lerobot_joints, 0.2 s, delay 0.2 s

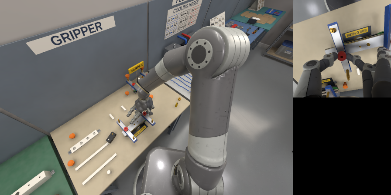R joints -11 29 28 124 -35 38 -76, 413 253 983, 0 0 -100, -56 83 0, 22, tips 0 -25 175, 30 110 169, 0 21 177, -30 112 167. Torso joints 864. Base. Camera 13 169 1725, 59 10 -80, 17 -99 0
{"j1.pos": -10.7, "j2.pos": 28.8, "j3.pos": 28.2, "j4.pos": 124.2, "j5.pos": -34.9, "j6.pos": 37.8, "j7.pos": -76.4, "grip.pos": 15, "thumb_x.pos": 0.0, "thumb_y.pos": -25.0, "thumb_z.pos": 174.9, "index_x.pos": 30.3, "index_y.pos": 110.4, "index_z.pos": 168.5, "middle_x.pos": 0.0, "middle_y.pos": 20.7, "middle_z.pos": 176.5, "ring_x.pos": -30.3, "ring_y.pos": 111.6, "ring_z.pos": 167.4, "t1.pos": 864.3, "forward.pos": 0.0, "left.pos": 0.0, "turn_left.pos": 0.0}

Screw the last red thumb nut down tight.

{"j1.pos": -20.5, "j2.pos": 27.0, "j3.pos": 16.9, "j4.pos": 124.1, "j5.pos": -24.0, "j6.pos": 35.9, "j7.pos": -34.0, "grip.pos": 5, "thumb_x.pos": 0.0, "thumb_y.pos": -12.2, "thumb_z.pos": 170.1, "index_x.pos": 30.3, "index_y.pos": 101.4, "index_z.pos": 173.2, "middle_x.pos": 0.0, "middle_y.pos": 0.9, "middle_z.pos": 168.7, "ring_x.pos": -30.3, "ring_y.pos": 99.3, "ring_z.pos": 174.7, "t1.pos": 864.4, "forward.pos": 0.0, "left.pos": 0.0, "turn_left.pos": 0.0}
